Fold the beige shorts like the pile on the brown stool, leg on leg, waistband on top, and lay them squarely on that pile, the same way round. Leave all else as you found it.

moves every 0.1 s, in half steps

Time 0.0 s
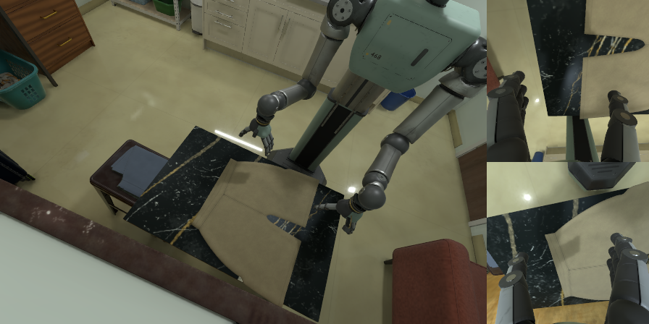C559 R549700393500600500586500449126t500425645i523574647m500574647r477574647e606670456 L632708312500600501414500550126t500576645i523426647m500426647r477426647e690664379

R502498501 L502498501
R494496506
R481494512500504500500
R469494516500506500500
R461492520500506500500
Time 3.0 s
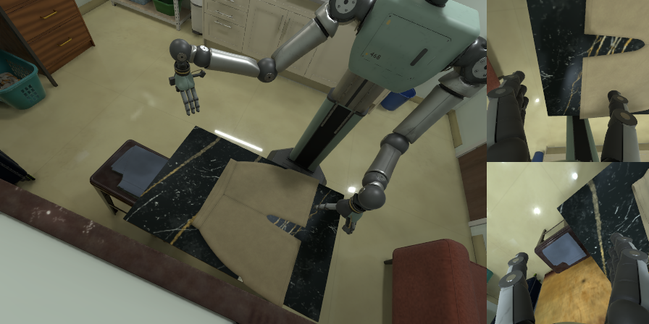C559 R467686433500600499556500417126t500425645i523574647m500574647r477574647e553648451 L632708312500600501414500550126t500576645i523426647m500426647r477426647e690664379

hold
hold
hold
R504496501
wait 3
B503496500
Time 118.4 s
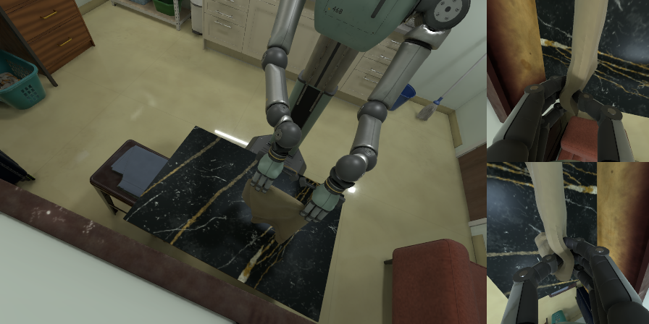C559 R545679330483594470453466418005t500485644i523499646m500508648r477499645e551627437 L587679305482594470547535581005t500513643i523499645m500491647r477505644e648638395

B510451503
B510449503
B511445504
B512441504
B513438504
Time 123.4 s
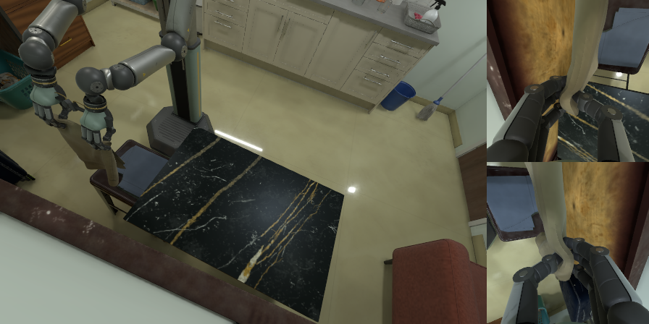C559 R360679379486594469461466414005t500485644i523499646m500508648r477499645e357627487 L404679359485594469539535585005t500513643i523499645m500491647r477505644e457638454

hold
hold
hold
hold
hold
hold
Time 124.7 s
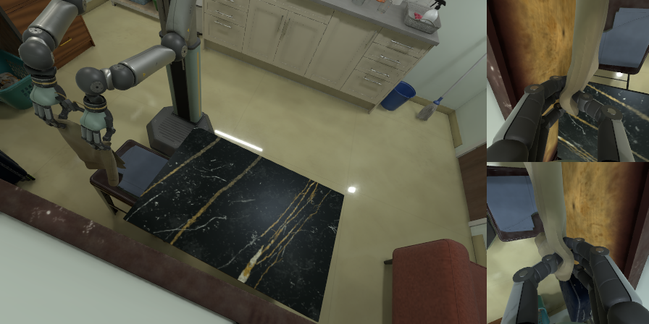C559 R360679379486594468461465415005t500485643i523499646m500508648r477499645e357627487 L404679358485594468539535585005t500513643i523499645m500491647r477505644e457638454

R493496491492502504500 L495500492493500502500
R490496488490500505500 L494498487490500503500
R489498483487498506500 L493498485489500507500
R490498481487498508500 L492500482487500508500
R488498481485500507500 L490500480485500507500
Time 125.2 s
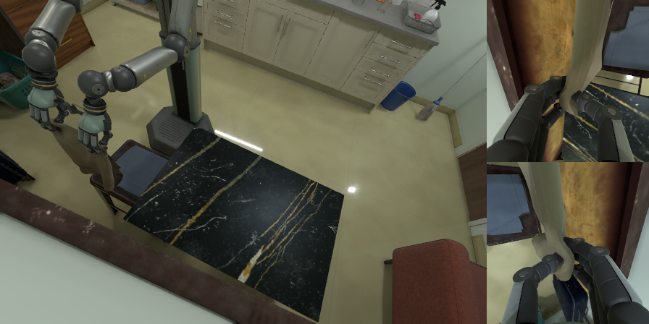C559 R358679375482590461462457418005t500485643i523499646m500508648r477499645e354626487 L402679354482590461538543582005t500513643i523499645m500491648r477505644e460638453

R487498478483500507500 L491498478485500507500
R485500476483498507500 L489498477483500507500
R485498476482498508500 L489500477482500508500
R485498477482500508500 L489500477482500508500m500519491
R487500478485500507500 L489500477483500507500
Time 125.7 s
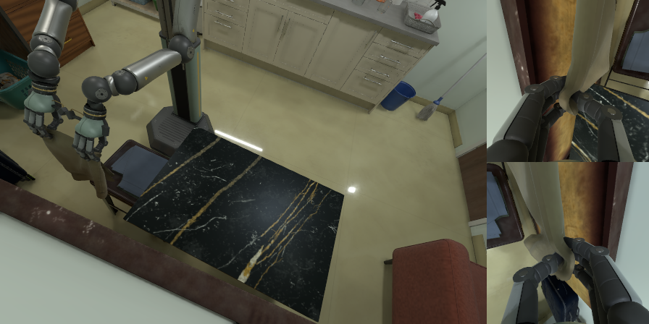C559 R355680367475581446466441427005t500486643i523499646m500508648r477499645e350625487 L399680346476581447534559574005t500513643i523499645m500491648r477505644e465638452

R487500478485498507500 L489498477485500507500
R488498479485498507500 L490498480485498507500
R489498483487500506500 L493498483487498506500
R490498486488500504500 L495498485487500506500
R493496489490500505500 L495496490490500505500
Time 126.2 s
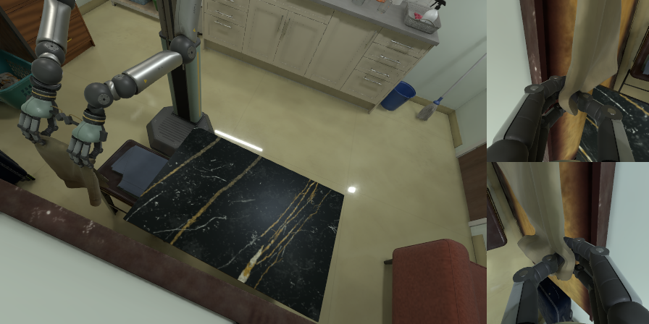C559 R352680361472573438470432433005t500486643i523499646m500508648r477499645e350623485 L396680341472573438530568567004t500513642i523499645m500491648r477505644e466637451

R494496494492498504500 L498498495493500502500
L499496497
hold
hold
hold
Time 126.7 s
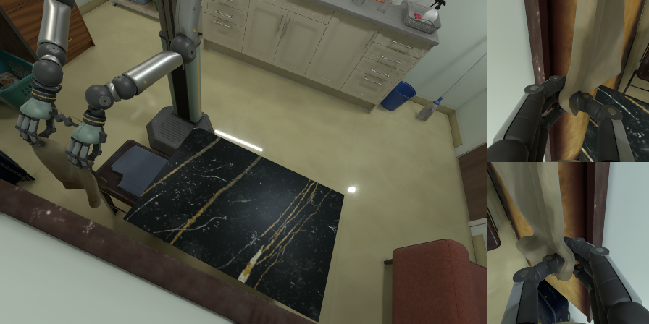C559 R351680359471570434472428436005t500486643i523500646m500508648r477499645e350623485 L395680339471570435529572564004t500513642i523499645m500491648r477505644e466637450

R499498504 L501498503
R499504504e503500492 L501504503e498502495
R499512504e502508494 L501512503e498512495
R498520506e502518494 L501520503e498520495
R498528506e504526495 L501526503e497528497
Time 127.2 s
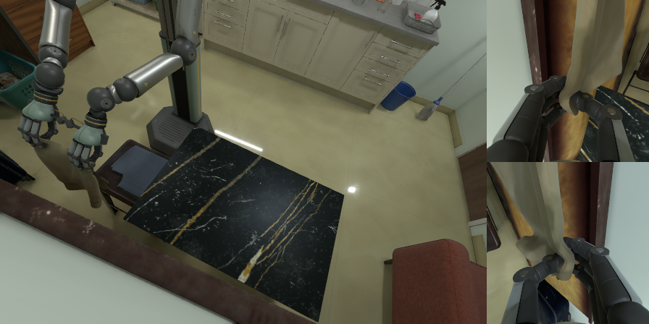C559 R351683359471570434471428436005t500486643i523500646m500508648r477499645e350625484 L396683339471570435529572564004t500513642i523499645m500491648r477505644e466640450

R499536504e504532495 L501534503e497534497
R499542504e506536494 L501542504e495538496
R499548504e509536493 L501548503e495538496
R498546506e506536494 L501546503e495538496
R498538506e504536495 L499538502e495538496
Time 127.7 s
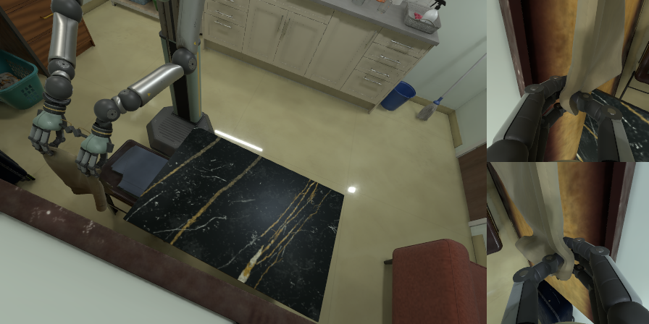C559 R351696359471570434472428436005t500486643i523500646m500508648r477499645e351636484 L396696339471570435529572564004t500513642i523499645m500491648r477505644e466651450

R498534506e504536495 L499534504e495538496
R498536506e504534495 L501534504e497538497
R499538504e505534493 L501538503e497538497
R499534504e504534495 L501536503e498536495
R499536504e504534495 L501536503e497536497
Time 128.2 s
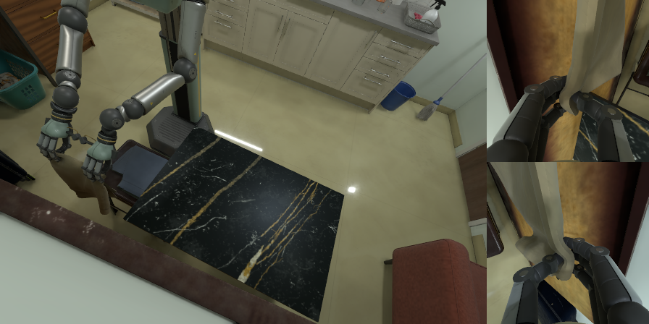C559 R351706359471570434472428436005t500486643i523500646m500508648r477499645e351647484 L396706339471570435529572564004t500513642i523499645m500491648r477505644e466662450

R498538506e504534495 L501536503e495536496
R499534504e504534495 L499534502e495536496
R499534504e502536494 L499532502e497538497
R499538504e504538495 L501536504e497540497
R498540506e504538495 L501540503e497538497
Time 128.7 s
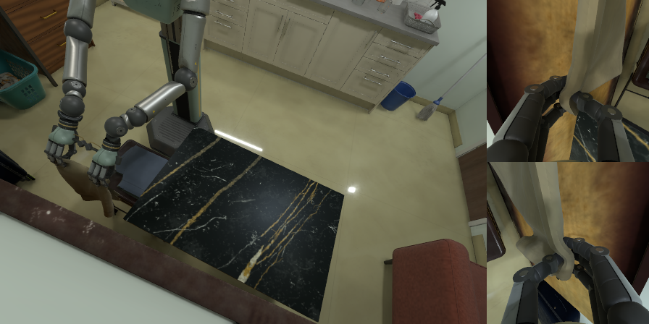C559 R351716359471570434472428436005t500486643i523500646m500508648r477499645e351658484 L396716339471570435529572564004t500513642i523499645m500491648r477505644e466673450

R498538506e504536495 L501538503e497538497
R499536504e504536495 L499534502e497538497
R499538504e504538495 L501538503e497540497
R499538504e504536495 L501538503e497538497
R496538505e502536494 L501536503e497538497
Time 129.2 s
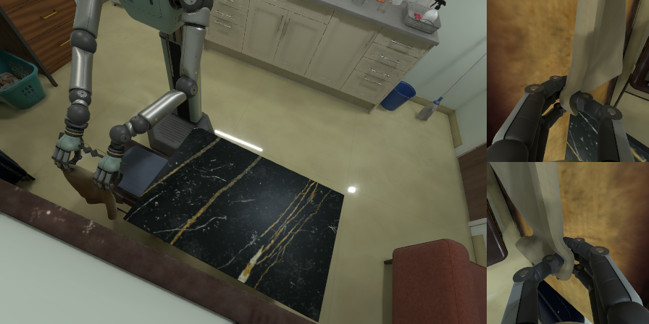C559 R351729359471570434472428436005t500486643i523500646m500508648r477499645e351670484 L396729339471570435529572564004t500513642i523499645m500491648r477505644e466685450

R499536504e504536495 L499536502e497538497
R499536504e504538495 L499536502e497538497
R499540504e504538495 L501540503e497540497
R498540506e504536495 L501538503e497540497
R499536504e501536496 L501534503e497538497
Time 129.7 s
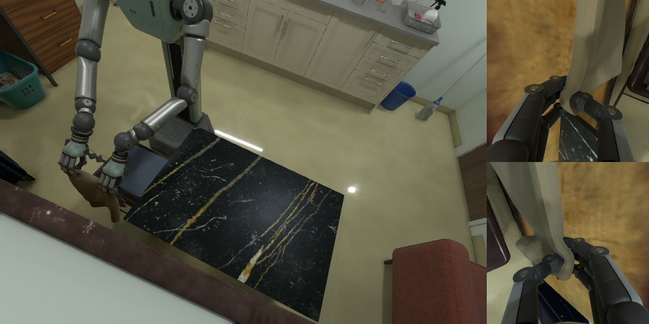C559 R351741359471570434471428436005t500486643i523500646m500508648r477499645e351681484 L396741339471570435529572564004t500513642i523499645m500491648r477505644e466696450

R499536504e501536496 L499534502e497538497
R497538503e504538495 L499538502e497538497
R498538506e503538497 L499538502e497540497
R498536506e501538496 L501534503e497540497
R499528504e499538497 L501526503e497538497
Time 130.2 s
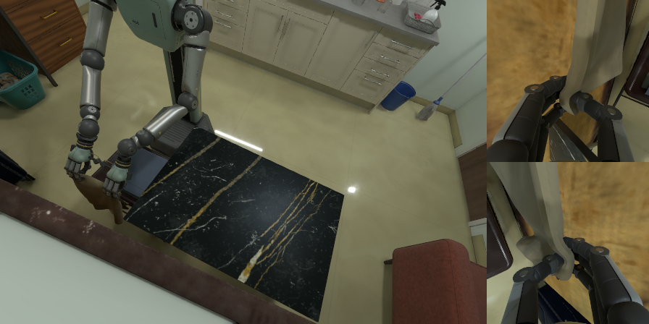C559 R351752359471570434472428436005t500486643i523500646m500508648r477499645e350692484 L396752339471570435529572564004t500513642i523499645m500491648r477505644e466707450

R499520504e501530496 L501520503e497530497
R499510504e501514496 L501510503e497516497
L501502503
hold
hold
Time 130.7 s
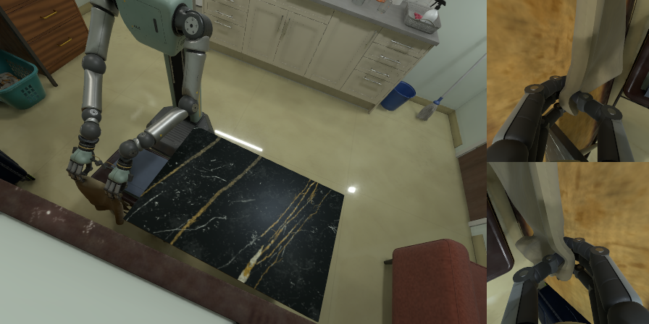C559 R351755359471570434472428436005t500486643i523500646m500508648r477499645e350697484 L396755339471570435529572564004t500513642i523499645m500491648r477505644e466712450

hold
hold
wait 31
R499500504 L499500502
R499510504e504510495 L499510502e497512497
R499528504e504528495 L501526503e497530497
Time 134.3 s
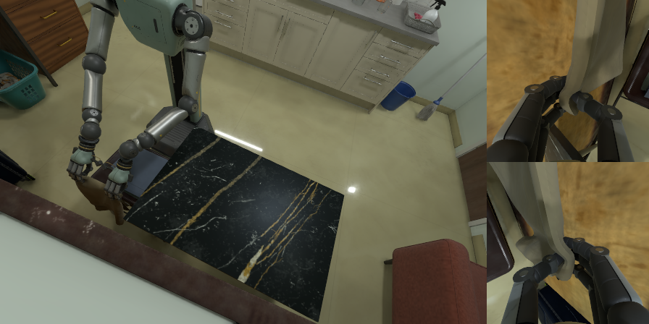C559 R351756359471570434472428436005t500486643i523500646m500508648r477499645e350698484 L395756339471570435529572564004t500513642i523499645m500491648r477505644e466713450

R499542504e506538496 L502540501e499540497
R499546502e506538496 L502546501e497540497
R499542504e506538496 L501542503e497540497
R499530504e501536496 L499530502e497538497
R499516504e499526497 L499516502e497528497
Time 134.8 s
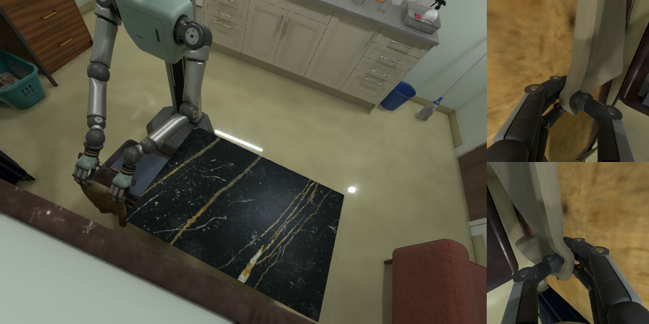C559 R351767359471570434471428436005t500486643i523500646m500508648r477499645e350709484 L396767339471570435529571564004t500513642i523499645m500491648r477505644e466724450

hold
R499496504
hold
L501496503
hold
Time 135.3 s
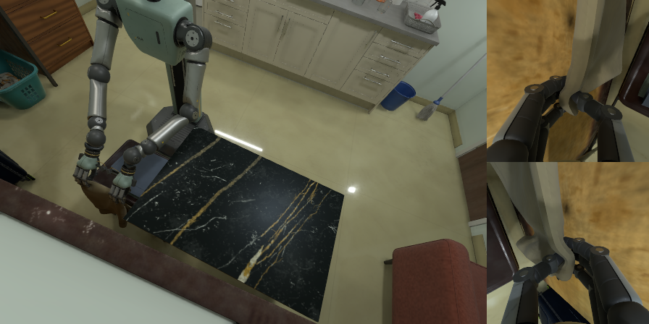C559 R351769359471570434471428436005t500486643i523500646m500508648r477499645e350711484 L395769339471570435529572564004t500513642i523499645m500491648r477505644e466726450

L502498501
R499504504499500502500 L502504501499500502500
R499512504 L503510503497500501500
R498518506497502501500 L502516505497500501500
R499520508 L504520506497500501500
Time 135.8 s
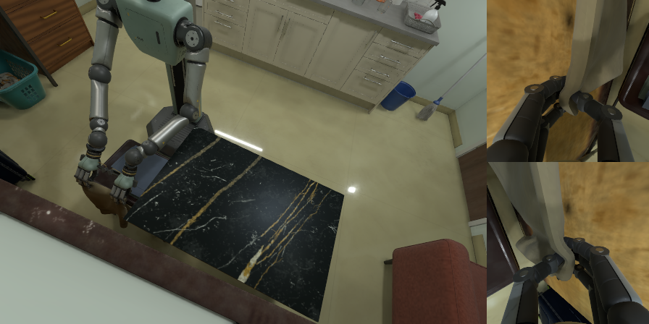C559 R351772359470569434471427437005t500486643i523500646m500508648r477499645e351711484 L396772339470569434528573563004t500513642i523499645m500491648r477505644e467726451

R500524511497500501500 L504524508497500501500
R502522511497498503500 L505522510497500501500
R503520514497500503500 L506520513496500501500
R503520516497500501500 L507518515496500501500
R505518521497500501500 L508516518497500501500
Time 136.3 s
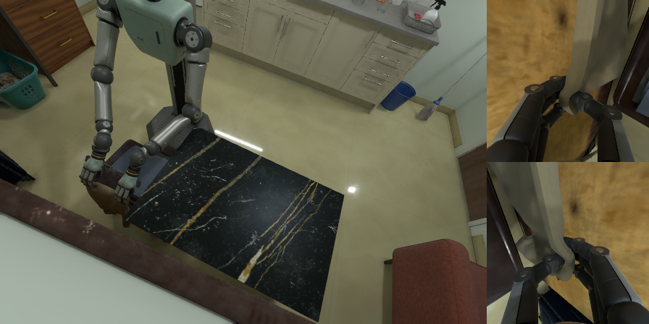C559 R353778361469567432473426439005t500486643i523500646m500509648r477499645e352714486 L397778342470567432527574561004t500513642i523499645m500491648r477505644e468728454

R505514521496500501500 L510512520497500501500
R505510521 L510510519497500501500
R506506519497500501500 L509508516497500501500
R502502511 L505502510
R498500506499500502500
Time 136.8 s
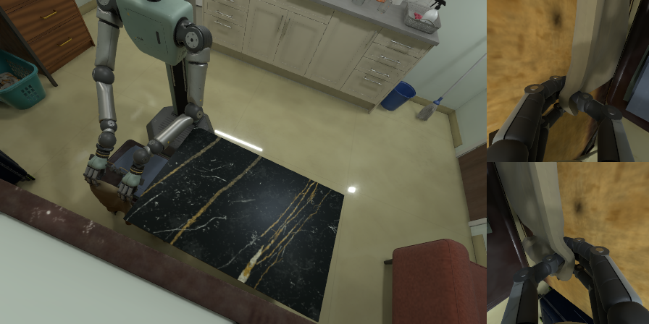C559 R354781365469565431473424441005t500486643i523500646m500509648r477499645e351717490 L399780346469565431527576560004t500513642i523499645m500491648r477505644e471731457

hold
R499498504
hold
B493500500
Rt500525487 B480500500
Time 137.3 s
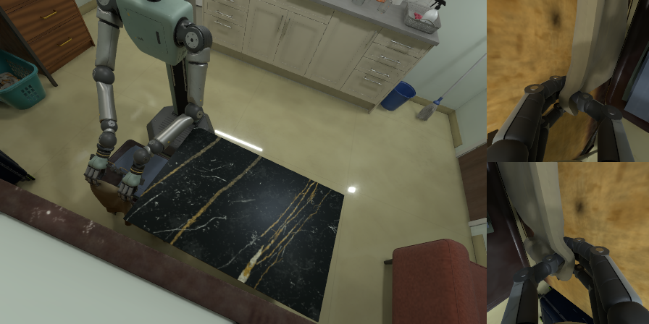C559 R354781366469565431473424441005t500486643i523500646m500509648r477499645e352717491 L399781346469566431527576560004t500513642i523499645m500491648r477505644e472731458

B464500500
B452500500
B447500499
B450500499
B458500500
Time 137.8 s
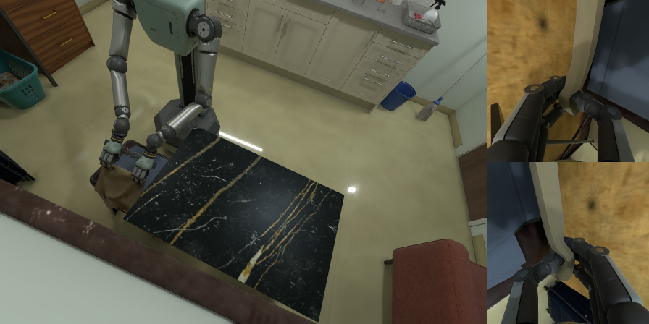C559 R366780391468565431473424441005t500486643i523500646m500509648r477499645e362717513 L410780371469565431527576559004t500513642i523499645m500491648r477505644e482731480

B474500500
B489500500
hold
hold
hold
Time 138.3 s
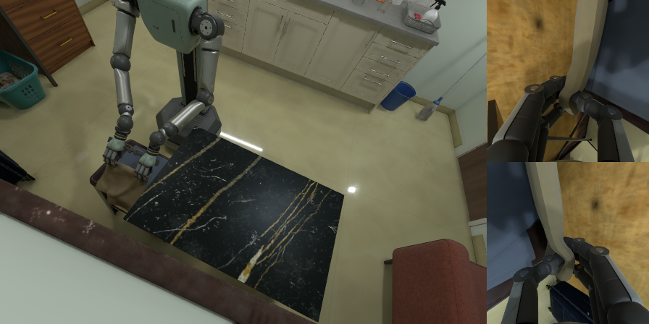C559 R367781394469565431473424441005t500486643i523500646m500509648r477499645e365717519 L411781374469565431527576560004t500513642i523499645m500491648r477505644e484731486

hold
hold
hold
hold
hold
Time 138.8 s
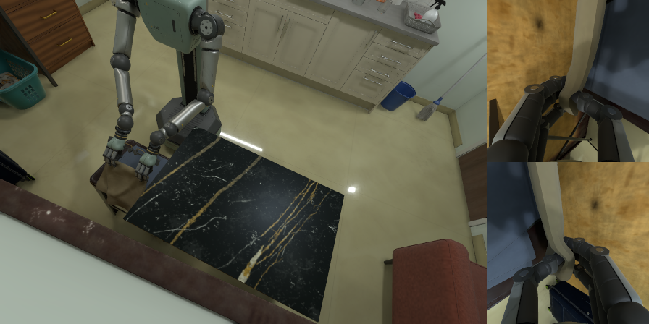C559 R367781395469565431473424441005t500486643i523500646m500509648r477499645e365717519 L412781375469565431527576560004t500513642i523499645m500491648r477505644e485731486

hold
L499496502
R499498502
L501498503
hold
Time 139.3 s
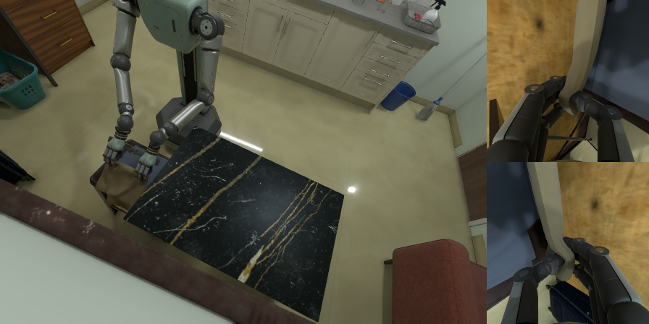C559 R367781395468565431473424441005t500486643i523500646m500509648r477499645e365717519 L411781375469565431527576560004t500513642i523499645m500491648r477505644e484731487

hold
hold
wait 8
R501498509 L504498508
R505498515497500501500 L506498513497500501500
R506498519 L508500518496500501500
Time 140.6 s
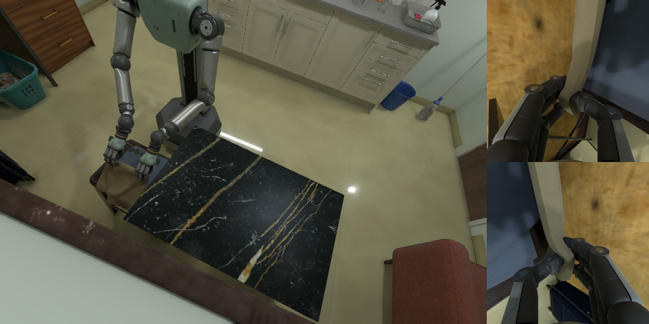C559 R368781396468565431473424441005t500486643i523500646m500509648r477499645e364718520 L412781376469565431526576560004t500513642i523499645m500490648r477505644e486732488

R506498519497498501500 L510500520
R507500522497498501500 L509500522497500501500
R510504525495500502500 L510500525495500502500
R511504527495500502500 L512504526
R511504529495500502500 L513504528495500502500
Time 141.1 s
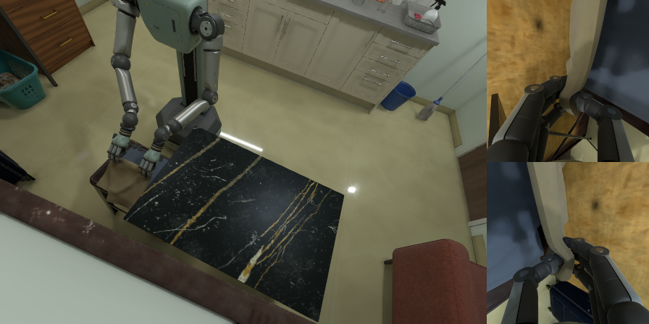C559 R371782402468562428475422443005t500486643i523500646m500509648r477499645e362722526 L415782382468562429525578557004t500512642i523499645m500490648r477505644e490734493

R511504529495500502500 L513504528495500502500
R513506530495500502500 L514508531495500502500
R513506530495500502500 L514506531495500502500
R512508532495500502500 L514506533493500502500
R514508531494500504500 L514508531493500502500
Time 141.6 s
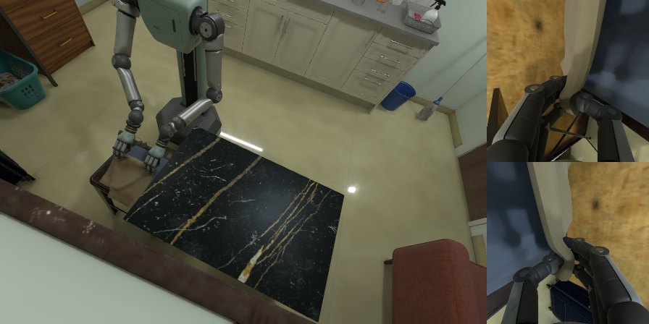C559 R374784410467558426476419447005t500486643i523500646m500509648r477499645e360726531 L418784390467558425524582553004t500512642i523499645m500490648r477505644e496737501

R512510532494500504500 L514508531495500502500t500477488
R512510532492500504500e493506512 L514510531495500502500
R513510530492500504500 L514510533492500504500
R513512530495500502500 L514512533492500504500
R513512530495500502500 L515512529493500502500
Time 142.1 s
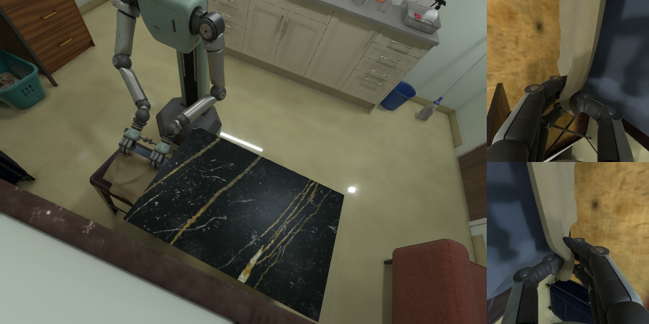C559 R377787417465553423478415452005t500487643i523500646m500509648r477499645e359728535 L422787397466553422521585548004t500512642i523499645m500490648r477505644e502738508

R513512530494500504500 L514512526495500502500
R511512527494500504500 L513512528495500502500
R512512526493500502500 L511512527493500502500
R510510525493500502500 L512512526493500502500
R510510525495500502500 L513510524495500502500
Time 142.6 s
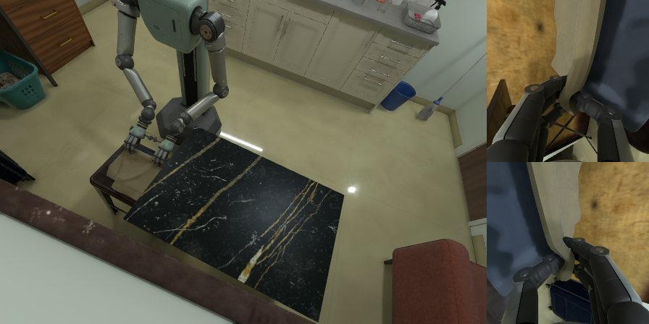C559 R381791425464547420480412457005t500487643i523500646m500509648r477499645e361730539 L426791405464547419520588543004t500512642i523499645m500490648r477505644e505739515

R509510522495498502500 L510508520495502502500
R508510520495498502500 L508508518495500502500
R507510517497500503500 L508510518495500502500
R507506515497500503500 L507508515
R504504512 L506506513497500501500
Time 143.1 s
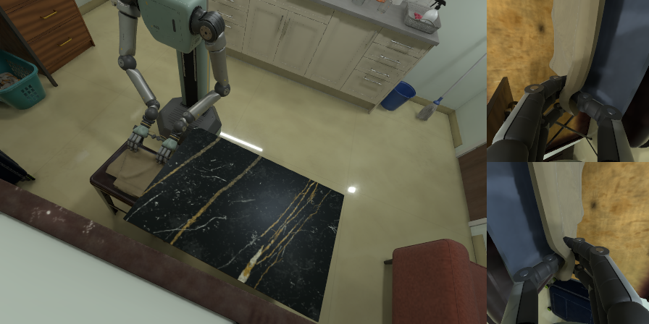C559 R383794429463544418482410460004t500487643i523500646m500509648r477499645e363732541 L428794409463543418518590539004t500512642i523499645m500490648r477505644e508739519

R501502509
R501500504
hold
L501498503
hold
R500500506497500501500 L502500505
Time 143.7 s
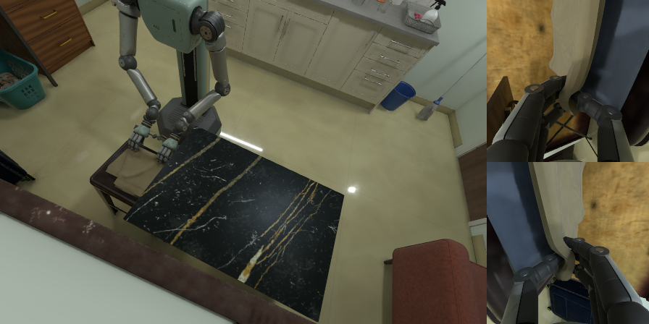C559 R384794430463543418482410461004t500487643i523500646m500509648r477499645e364732541 L428794410463543417517591539004t500512642i523499645m500490648r477505644e508739519

R501504509 L504504508
R503506510 L505506508
R503504510499500502500 L505504510
R503504510 L505504510
R503506510497500501500 L505504510497502501500
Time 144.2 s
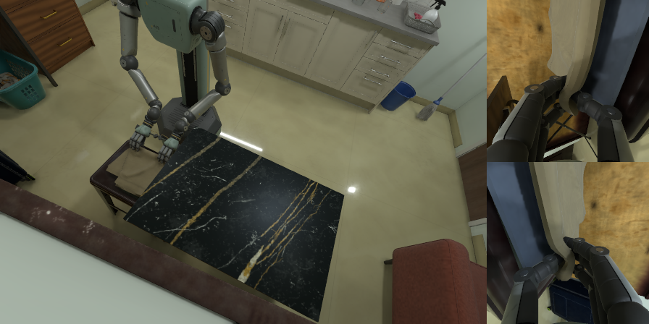C559 R385796432463542417483409462004t500487643i523500646m500509648r477499646e365733542 L429796412463543417517591539004t500512642i523499645m500490648r477505644e508739521

R503506510 L505506510
R503504510 L505506510
R503504510 L504502508
Re499498496 L502500505
hold
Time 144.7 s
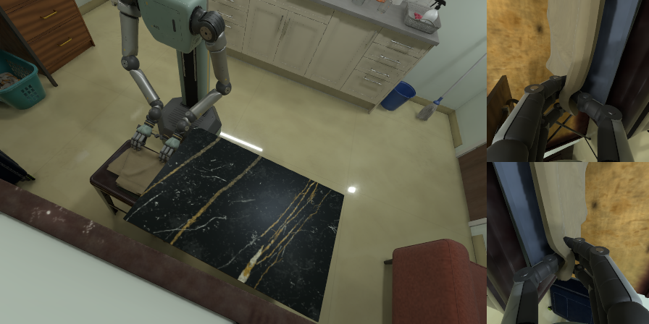C559 R386798434463541417483409463004t500487643i523500646m500509648r477499646e367733543 L430798414462541417517591538004t500512642i523499645m500490648r477505644e509739522

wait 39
Rt500523488i500488493m500480490r500489493 Lt500478488i500511493m500519491r500509494
Rt500514494i500498497m500490494r500498497 Lt500487494i500502497m500510494r500499498
Rt500499500i500513500m500504497r500514500 Lt500502500i500488500m500496497r500484501
Rt500490502i500515500m500512498r500516500 Lt500511503i500483501m500489499r500479502
Rt500488503i500519501m500512499r500520501 Lt500513503i500481501m500489499r500480502
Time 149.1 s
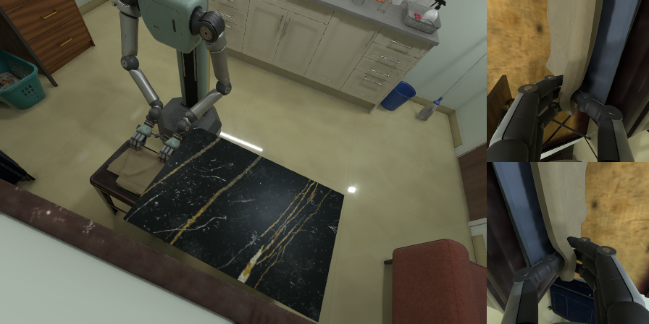C559 R385798434462541417483409463011t500485643i523509646m500514647r477510645e366733543 L430798414462542417517591538012t500514643i523489645m500485646r477493645e509739522

Rt500488503i500515501m500511500r500515501 Lt500513503m500490500r500480501
Rt500493501i500508500m500504500r500508501 Li500494500m500496500r500490500
Rt500498500r500502500 Lt500502500i500499500m500499500r500496500
Rt500501500m500499500r500499500 Lm500501500r500501500
hold
Lt500498500
Lt500499500
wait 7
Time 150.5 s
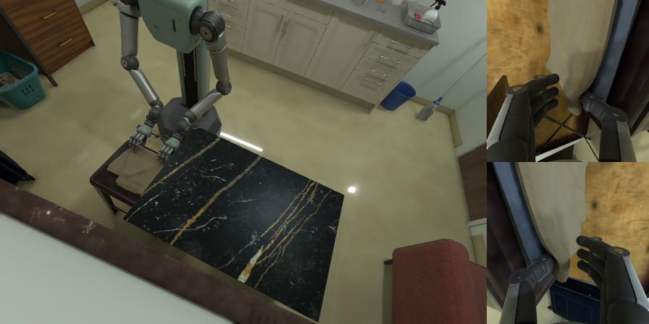C559 R386798434463541417484409463028t500476645i523522646m500522646r477522646e366733543 L430798414462542417517591538029t500524645i523478646m500478646r477478646e509739522

R502498507 L502498507498498499500
R504496512 L504498512
R507496515 L505498517
R508498518 L508496518
R508498520503500499500 L508496518
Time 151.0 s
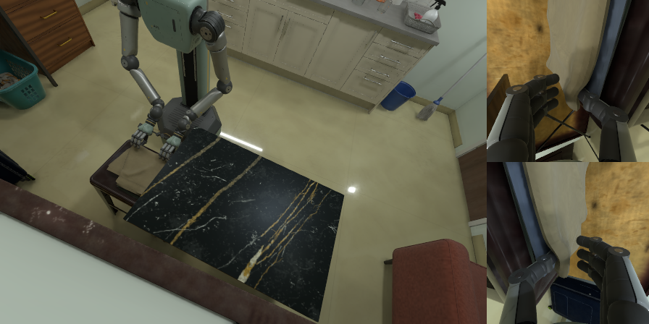C559 R387797437463541417483409463028t500476645i523522646m500522646r477522646e366734544 L432797418463541417517591537029t500524645i523478646m500478646r477478646e510739525

R508496520 L508496518502500501500e515496505
R508496520 L507496522e517496506
R509496522 L509496522503500499500
R511494523503502499500 L511494523
R512494526 L512494526
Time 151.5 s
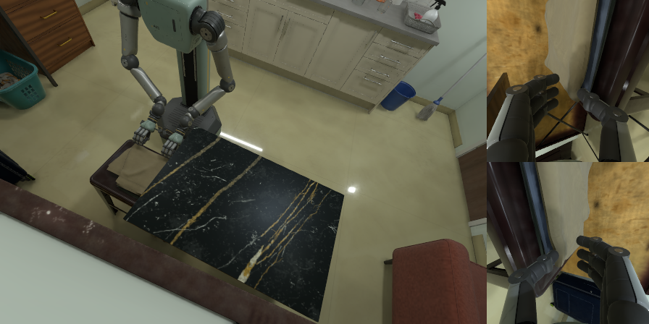C559 R390796443463543418482410461028t500476645i523522646m500522646r477522646e365735547 L434797423463543417517590539029t500524645i523478646m500478646r477478646e515738528

R511492527503500499500 L511492527503500499500
R511492527503500499500 L511492527505500498500
R510490525505500498500e490500505 L512488526505500498500
R511486523505500498500e486498503 L511486523505500498500
R508482518505500498500 L508482518505500498500
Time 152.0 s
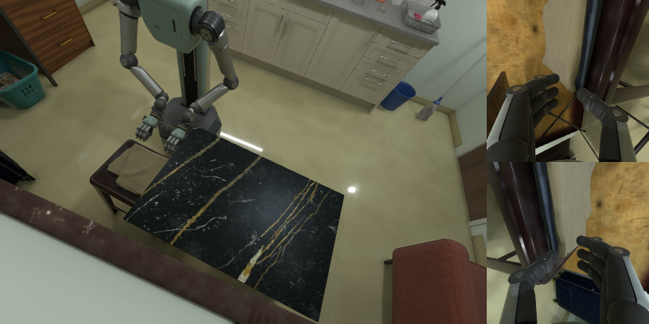C559 R393794449464547419481412457028t500476645i523522646m500522646r477522646e362735550 L437794430464547419519588543029t500524645i523478646m500478646r477478646e520736532

R505480515507500498500 L505480515506500496500
R502474513508500496500 L503474514508500496500
R501470515508500495500 L502470513508500496500
R496464516510500495500 L499466515510500495500
R490462516510500495500 L496462516510500495500
